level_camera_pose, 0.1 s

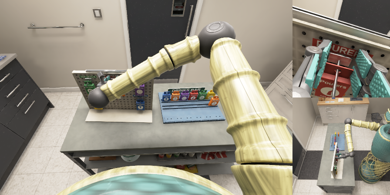R -192 484 593, 2 36 93, 100 0 -3, 43. Base. Camera 796, 0 73 69, 100 0 0
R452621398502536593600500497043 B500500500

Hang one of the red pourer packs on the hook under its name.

R452622398502535594600500497056
